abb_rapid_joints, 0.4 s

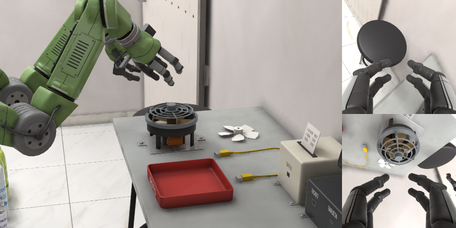R joints -24 3 47 94 43 -124 -47, 581 22 192, 65 28 -71, -40 92 0, 40, tips 18 -28 147, 18 28 147, -18 28 147, -18 -28 147. L joints 12 4 27 108 138 119 -84, 592 316 113, 64 17 -75, 69 -55 47, 34, tips 18 25 147, 18 -25 146, -18 -25 146, -18 25 146. Torso joints 666. Base. Camera 211 -1291 609, 26 90 -36, 96 -28 0
T_ROB_R: MoveAbsJ [-23.9,3.0,47.1,94.5,42.9,-123.9,-46.9], vmax, fine, tool0;
T_ROB_R: g_MoveTo 39.7;
T_ROB_R: Set_thumb [18.4,-27.7,146.8];
T_ROB_R: Set_index [18.4,28.0,146.7];
T_ROB_R: Set_middle [-18.4,28.0,146.7];
T_ROB_R: Set_ring [-18.4,-28.0,146.7];
T_ROB_L: MoveAbsJ [12.4,3.6,26.8,108.1,138.1,119.3,-84.1], vmax, fine, tool0;
T_ROB_L: g_MoveTo 34.0;
T_ROB_L: Set_thumb [18.4,25.2,146.7];
T_ROB_L: Set_index [18.4,-24.8,146.5];
T_ROB_L: Set_middle [-18.4,-24.8,146.5];
T_ROB_L: Set_ring [-18.4,24.8,146.5];
Set_torso [666.1];
Set_base [0.0,0.0,0.0];

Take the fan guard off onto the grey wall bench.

T_ROB_R: MoveAbsJ [-23.9,3.7,47.1,94.6,43.8,-125.3,-46.1], vmax, fine, tool0;
T_ROB_R: g_MoveTo 39.8;
T_ROB_R: Set_thumb [18.4,-27.9,146.8];
T_ROB_R: Set_index [18.4,27.7,147.1];
T_ROB_R: Set_middle [-18.4,27.7,147.1];
T_ROB_R: Set_ring [-18.4,-27.7,147.1];
T_ROB_L: MoveAbsJ [12.4,4.0,27.2,108.2,137.2,120.8,-85.0], vmax, fine, tool0;
T_ROB_L: g_MoveTo 34.4;
T_ROB_L: Set_thumb [18.4,25.1,146.1];
T_ROB_L: Set_index [18.4,-25.5,146.2];
T_ROB_L: Set_middle [-18.4,-25.5,146.2];
T_ROB_L: Set_ring [-18.4,24.5,146.2];
Set_torso [643.9];
Set_base [-0.1,0.0,0.0];
